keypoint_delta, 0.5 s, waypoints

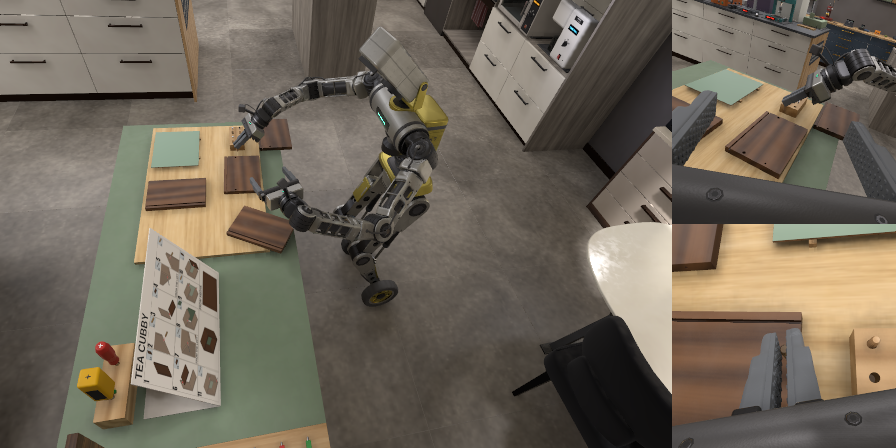R -284 1063 1252, -65 71 -28, -39 0 92, 6. L -116 883 901, -53 7 84, 85 0 53, 100. Base. Camera 2019, 8 77 63, 99 -11 0

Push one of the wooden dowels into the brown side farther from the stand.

R496509498497500505502500493 L500500500 B500500500
